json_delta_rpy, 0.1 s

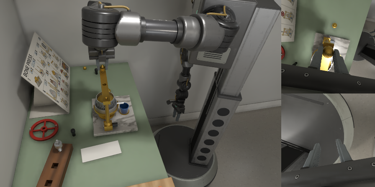R 83 -173 397, 3 24 -97, 47 -86 -19, 40. L 516 156 1003, 9 -19 -98, -92 -38 -1, 26. Base. Camera 219 936 1572, 10 -74 -66, -98 -18 6

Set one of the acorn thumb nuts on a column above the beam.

{"left": {"position": {"x": 0.7, "y": -0.3, "z": -2.3}, "grip": 0.00}}
